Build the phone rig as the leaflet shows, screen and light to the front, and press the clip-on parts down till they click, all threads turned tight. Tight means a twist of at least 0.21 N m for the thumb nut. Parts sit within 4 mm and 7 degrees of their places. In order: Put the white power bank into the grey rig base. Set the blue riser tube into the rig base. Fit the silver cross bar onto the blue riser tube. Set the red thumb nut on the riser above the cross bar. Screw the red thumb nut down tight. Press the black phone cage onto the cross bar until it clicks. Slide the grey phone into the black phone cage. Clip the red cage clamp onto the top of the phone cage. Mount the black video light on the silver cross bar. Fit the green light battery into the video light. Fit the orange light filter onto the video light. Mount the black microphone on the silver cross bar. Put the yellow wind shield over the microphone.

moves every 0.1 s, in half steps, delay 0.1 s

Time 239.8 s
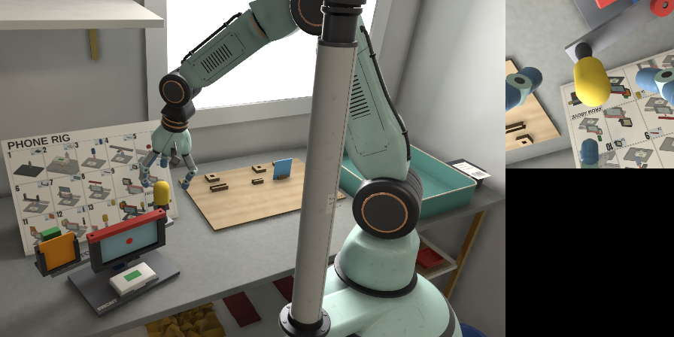C529 R460635476477597513407475527097t500443646i549528647m451528646e539522441

R581454461498508510500
R569468467493516504500
R556476472492524500500
R563474469494518499500
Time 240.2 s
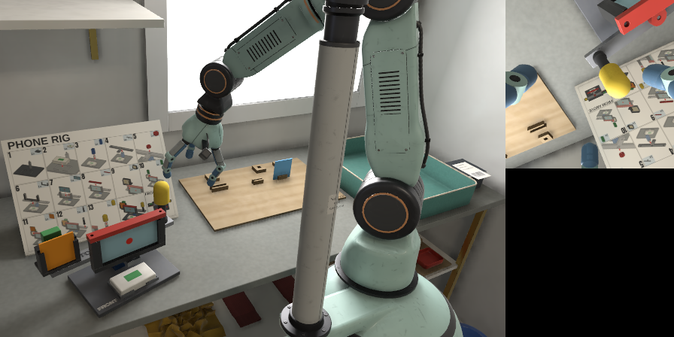C529 R475626468473595513413470539100t500442647i550529647m450529647e557515432

R574472464497508497500
R567474468
R549480476498502500500
R523490489
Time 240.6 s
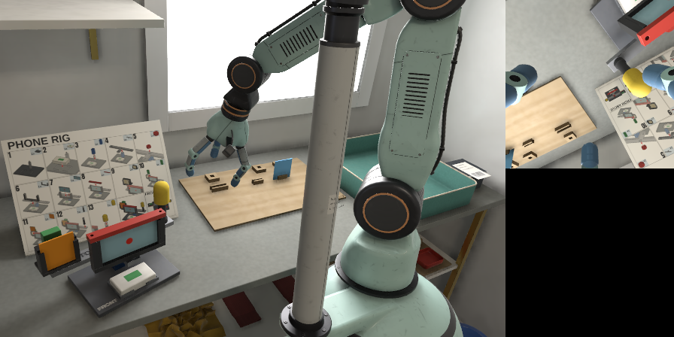C529 R487621462474596513414471543100t500442647i550529647m450529647e570513427

hold
hold
hold
hold
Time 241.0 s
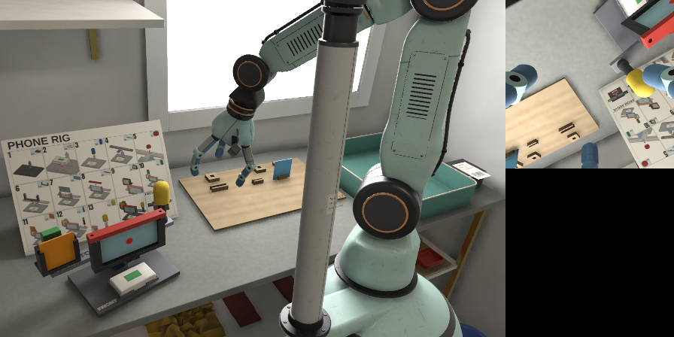C529 R489620461474596513415471543100t500442647i550529647m450529647e574513425

hold
hold
hold
hold
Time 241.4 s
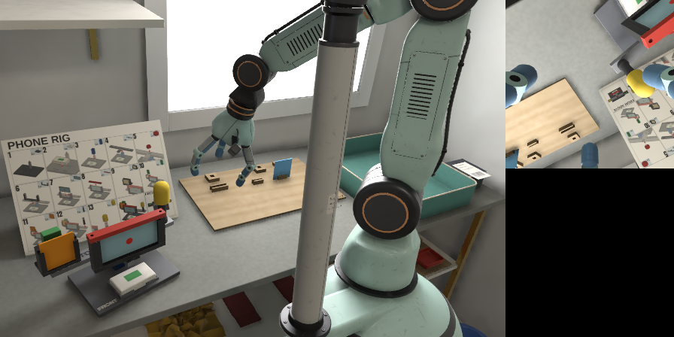C529 R489620461474596512414471543100t500442647i550529647m450529647e574513425

hold
hold
hold
hold
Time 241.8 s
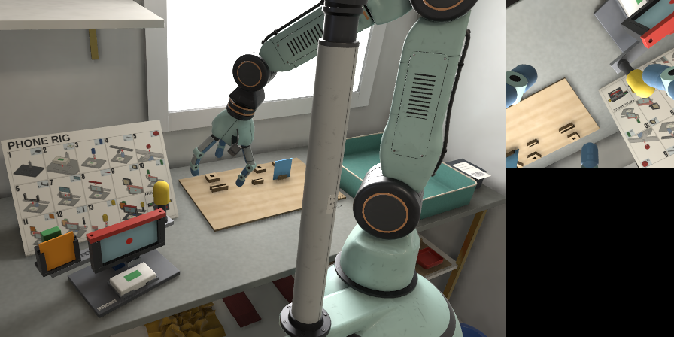C529 R489620461474596512414471543100t500442647i550529647m450529647e574513425

done
